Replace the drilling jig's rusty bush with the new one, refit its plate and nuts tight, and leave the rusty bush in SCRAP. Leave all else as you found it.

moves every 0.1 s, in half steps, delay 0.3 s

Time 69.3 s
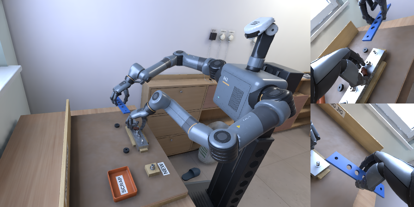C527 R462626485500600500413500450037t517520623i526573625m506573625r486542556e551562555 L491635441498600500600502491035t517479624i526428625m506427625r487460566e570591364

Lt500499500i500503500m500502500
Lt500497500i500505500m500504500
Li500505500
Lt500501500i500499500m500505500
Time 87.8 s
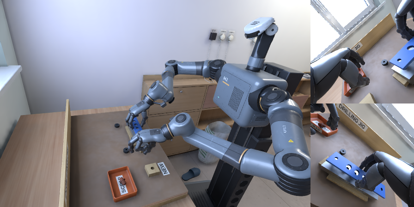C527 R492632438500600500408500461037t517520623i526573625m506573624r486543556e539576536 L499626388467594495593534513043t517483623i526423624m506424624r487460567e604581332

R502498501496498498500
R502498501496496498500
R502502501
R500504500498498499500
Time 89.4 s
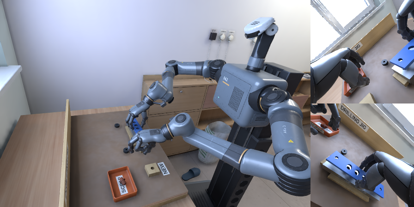C527 R492633438501600498409500459037t517520623i526573624m506573625r486543556e539576537 L499626388467594495593534513043t517483623i526423624m506424624r487460567e604582332

R502496501
R502502501
R499504502
R499506502
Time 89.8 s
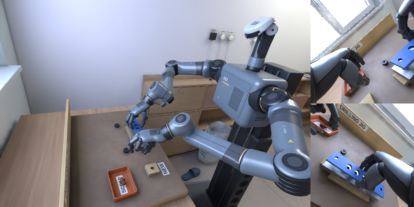C527 R492632438501600498408500460037t517520623i526573624m506573625r486543556e539576537 L499626388467594495593534513043t517483623i526423624m506424624r487460567e604582332

R500506500
R501506498
R503506499
R504506500
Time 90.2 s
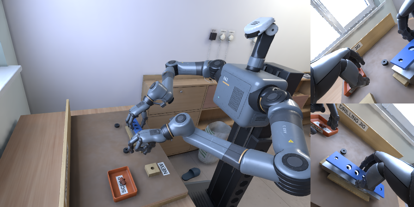C527 R492633438501600498408500460037t517520623i526573624m506573625r486543556e540577537 L499626388467594495593534513043t517483623i526423624m506424624r487460567e604582332

R501504503
R499506502
R500506500
R500498500t501515497i500491499
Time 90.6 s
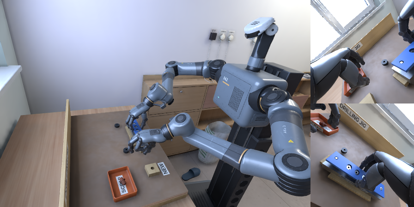C527 R493635438501600498408500460036t517520623i526573624m506573625r486543556e540578537 L499626388467594495593534513043t517483623i526423624m506424624r487460567e604582332

hold
hold
hold
hold
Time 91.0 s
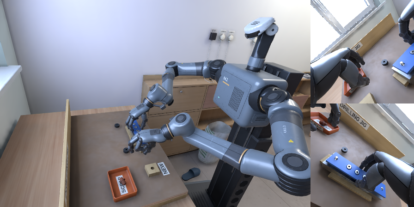C527 R492636438501600498408500460036t517520623i526573624m506573625r486543556e540578537 L499626388467594495593534513043t517483623i526423624m506424624r487460567e604582332

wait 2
R500496500
R501494498
hold
R502500501
R501504503
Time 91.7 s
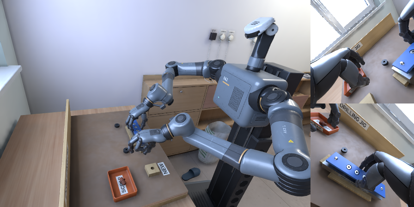C527 R492635438501600498408500460036t517520623i526573625m506573625r486543556e540578537 L499626388467594495593534513043t517483623i526423624m506424624r487460567e604582332

R497506501
R498506499
R501506498
R503506499
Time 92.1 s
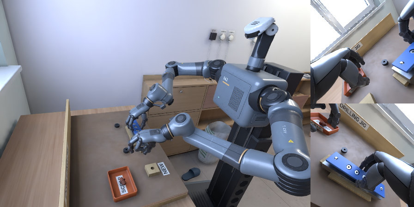C527 R492635438501600498408500460036t517520623i526573625m506573625r486543556e540578537 L499626388467594495593534513043t517483623i526423624m506424624r487460567e604582332

R502506501
hold
hold
R500502500t500510499i500494499m500495499
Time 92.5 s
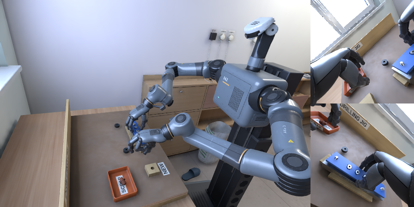C527 R492637438501600498408500460036t517520623i526573625m506573625r486543556e540579536 L499626388467594495593534513043t517483623i526423624m506424624r487460567e604582332

Rt500503500i500498500m500499500
Rt500499500i500501500m500501500
Rt500499500i500502500m500502500
Rt500499500i500502500m500502500
Rt500498500i500503500m500503500
Rt500494500i501506500m500505500r500499502
R500500500t500495500r500498506
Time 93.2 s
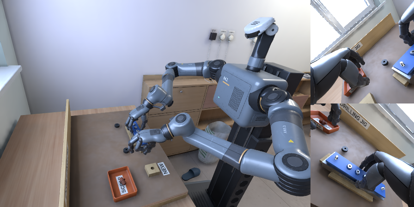C527 R492638438501600498408500460040t516518624i526575625m506575625r486543556e540579536 L499626388467594495593534513043t517483623i526423624m506424624r487460567e604582332

Rt500497500i500503500r500497506
Rr500498507
Rr500499505
hold
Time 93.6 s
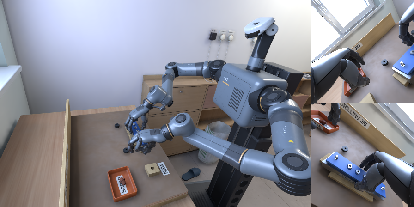C527 R492638438501600498408500460050t516513624i527580625m506580625r487541560e540579536 L499626388467594495593534513043t517483623i526423624m506424624r487460567e604582332

R502494501500498500500
R500476500500492500500r500500501
R493460505500486500500 L499500502
R469458518502480501500 L491502509500502496500
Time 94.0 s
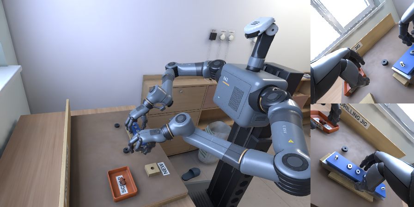C527 R492638438501600498408500460051t516513624i527580625m506580625r487540566e540579536 L499626388467594495593534513043t517483623i526423624m506424624r487460567e604582332

R446464530502474501500 L482504518501504489500
R428480539500470500500 L473506529501504485500
R418494545499470502500e500470509 L464508538501506483500
R418500545499472502500 L462510542502508481500
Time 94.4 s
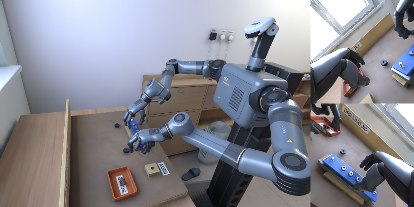C527 R490631440501600499413500451051t516513624i527580625m506580625r487540566e540575539 L498626389468595495594532513043t517483623i526423624m506424624r487460567e603582332

R423506541502472501500 L465510541501508480500
R443526531502472501500 L466512539501506480500
R467546518501476503500t501504500i500496500m500497500 L468516535502506481500
R484544510501484503500i500498500m500498500 L475524528501506483500
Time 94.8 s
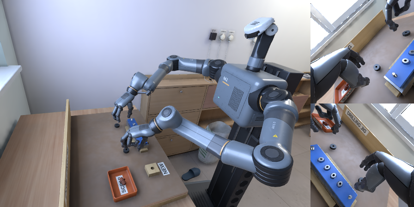C527 R470629450501600499427500431051t516513624i527580625m506580625r487540566e540568541 L490629398482598498598518508043t517483623i526423624m506424624r487460567e592582338

R496532503500490500500t501509499i500496499m500495499r500501498 L484530519502506486500e473500525
Rt500501500m500499500r500501500 L494524508503504490500e484498515
R503502499t500506499i500495499m500496499r500500499 L499516502501502494500
Rt500498500i500501500m500501500r500500501
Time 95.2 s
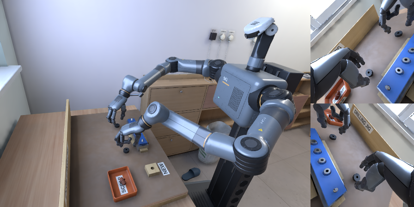C527 R464637454500600500439500421045t517516624i526578625m506578625r487540566e539571537 L485634405496600499600504504043t517483623i526423624m506424624r487460567e581582346

hold
R500500500r500500501
hold
hold
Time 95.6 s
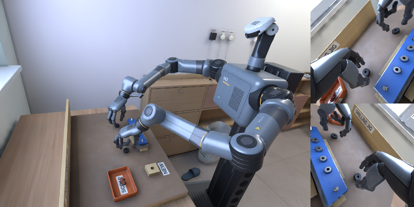C527 R464638454500600500440500420039t517520623i526575624m506576624r487540566e538571537 L484637405501600500600499502043t517483623i526423624m506424624r487460567e579582348

Re505522503
Re510544503
Re510550498 L500500500
Re512552494
Re512552493
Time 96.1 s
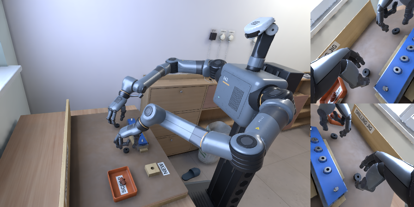C527 R464638453500600500440500420043t517518623i526577624m506577624r487540567e539573537 L484637405501600500600499502043t517483623i526423624m506424624r487460567e579582348

Re513548491
R500500500e511536492
R499500502e503518493
hold
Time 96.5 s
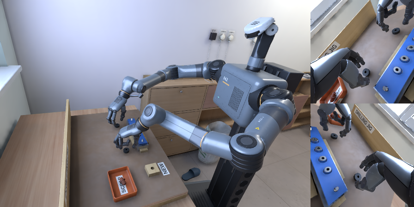C527 R464638453501600500440500420043t517518623i526577624m506577624r487540567e541585536 L484637405500600500600500502043t517483623i526423624m506424624r487460567e579582348

hold
R500506500t500501500m500499500 L498504499t500499500
R498514499t500502500i500499500 L496508498t500498500
R498522499t500507500i500497500m500497500r500500499 L496514498t500493500i500503500m500503500r500500499
